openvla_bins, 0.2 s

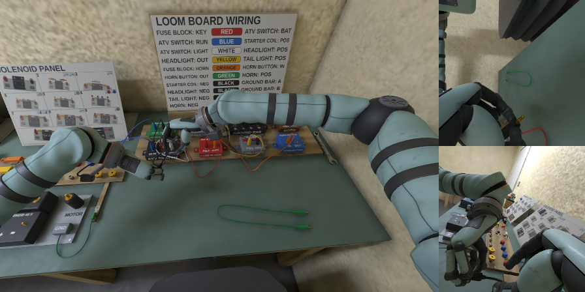R -132 8 480, -42 80 43, -88 -47 1, 12, tips 13 22 104, 13 56 105, 6 36 62. L -174 77 509, 34 22 92, -87 -31 39, 0, tips 14 -29 90, 16 -47 91, 5 -38 53. Base. Head -5 43. Camera 544, 1 -67 -75

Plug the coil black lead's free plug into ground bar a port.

126 126 132 105 141 139 38 128 128 128 128 128 128 128 128 128 133 117 134 146 145 142 0 128 128 128 128 128 128 128 128 128 128 128 128 128 128
